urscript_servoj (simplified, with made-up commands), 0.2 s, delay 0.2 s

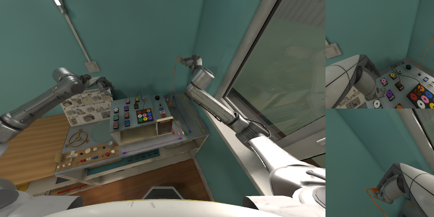R joints 41 32 -37 107 -12 -63 136, 775 -125 1335, 74 62 -26, 66 -75 8, 1, tips 16 38 135, 17 62 135, 7 48 68, -11 46 61. L joints 31 66 -28 110 68 -53 50, 667 324 1186, 0 -49 -87, -100 0 0, 22, tips 14 -24 134, 16 -77 136, 7 -47 80, -11 -43 71. Torso joints 940. Base. Head 0 49. Camera 135 2 1636, 66 0 -75, 0 -100 0
right: servoj([0.7120, 0.5619, -0.6534, 1.8672, -0.2033, -1.0953, 2.3743])
right: rq_move(253)
right: set_thumb([0.016, 0.038, 0.135])
right: set_index([0.017, 0.062, 0.135])
right: set_middle([0.007, 0.048, 0.068])
right: set_ring([-0.011, 0.046, 0.061])
left: servoj([0.5358, 1.1506, -0.4880, 1.9172, 1.1816, -0.9325, 0.8776])
left: rq_move(202)
left: set_thumb([0.014, -0.024, 0.134])
left: set_index([0.016, -0.077, 0.136])
left: set_middle([0.007, -0.047, 0.080])
left: set_ring([-0.011, -0.043, 0.071])
set_torso([0.940])
set_base([0.000, 0.000, 0.0000])
set_head([0.0008, 0.8499])

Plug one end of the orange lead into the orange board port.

right: rq_move(255)
right: set_thumb([0.019, 0.046, 0.132])
right: set_index([0.019, 0.053, 0.133])
left: servoj([0.5345, 1.1525, -0.4866, 1.9195, 1.1822, -0.9325, 0.8785])
left: set_index([0.016, -0.078, 0.136])
left: set_middle([0.007, -0.047, 0.081])
left: set_ring([-0.011, -0.044, 0.072])
set_base([0.000, 0.000, -0.0005])
set_head([-0.0014, 0.8499])
